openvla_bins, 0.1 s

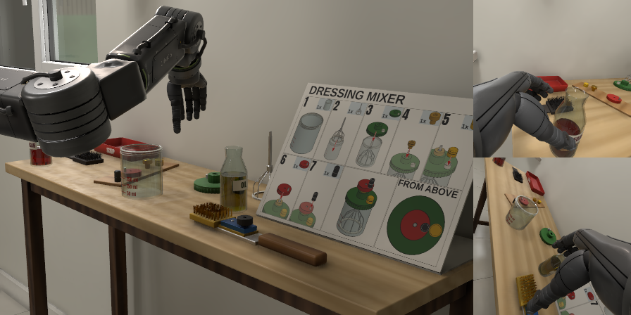R -102 -67 1178, 0 96 29, 5 -29 96, 81, tips 13 -10 103, 18 89 104, 3 90 105, -11 90 102, -24 88 86. L -571 -93 1766, 62 69 -37, -73 33 -60, 76, tips 13 5 104, 18 -83 105, 3 -84 105, -10 -85 102, -24 -84 88. Base. Camera 394, 1 -98 -21

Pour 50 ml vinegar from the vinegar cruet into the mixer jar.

128 128 128 128 128 128 255 128 128 128 128 128 128 128 128 128 128 128 128 128 128 128 128 128 128 128 128 128 240 128 128 128 128 128 128 128 128 128 128 128 128 128 128 128 128 128 128
